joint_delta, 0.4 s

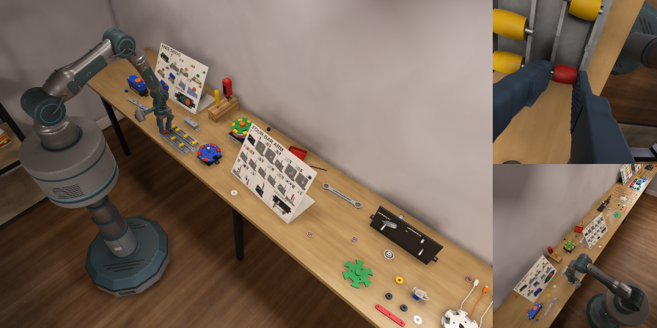R joints 50 70 96 2 23 -89, 344 -373 851, -9 14 -99, -59 79 16, 30. Torso joints 427. Base. Camera -1134 -637 2235, 64 -10 -77, -16 -99 -1

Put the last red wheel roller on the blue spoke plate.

R498502497492505510485 B500500500
